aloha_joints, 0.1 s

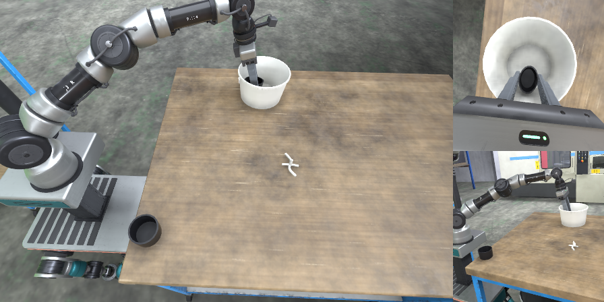R joints 138 -61 131 32 38 81 -163, 670 338 1134, 26 2 -96, 2 -100 -2, 48. Torso joints 245. Camera 588 -346 1657, -2 57 -82, 100 4 0
[2.402, -1.060, 2.283, 0.560, 0.665, 1.422, -2.840, 0.37, 0.245]

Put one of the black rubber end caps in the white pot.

[2.407, -1.085, 2.287, 0.554, 0.670, 1.429, -2.839, 0.36, 0.245]
